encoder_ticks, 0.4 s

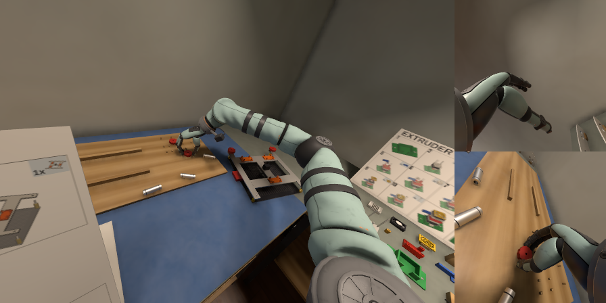R joints 92 82 -67 84 133 -66 -15, 642 -305 24, 0 0 -100, 63 78 0, 27, tips 13 18 105, 21 57 105, 6 58 106. L joints 90 121 -37 113 84 -57 66, 556 429 355, 69 13 -71, -70 -12 -70, 79, tips 12 7 104, 18 -85 106, 3 -85 105. Torso joints 92. Base. Head -42 20. Camera 251 -62 377, 54 -63 -56, -63 -74 23
3091,2979,1284,3005,3566,1294,1882,27,13,18,105,21,57,105,6,58,106,3073,3430,1625,3335,3006,1399,2804,79,12,7,104,18,-85,106,3,-85,105,92,0,0,2048,1571,2275

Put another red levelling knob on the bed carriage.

3091,2979,1284,3005,3566,1295,1882,11,13,26,103,20,56,105,6,54,105,3073,3430,1625,3335,3006,1399,2804,79,12,7,105,18,-85,105,4,-85,105,92,0,0,2048,1571,2275
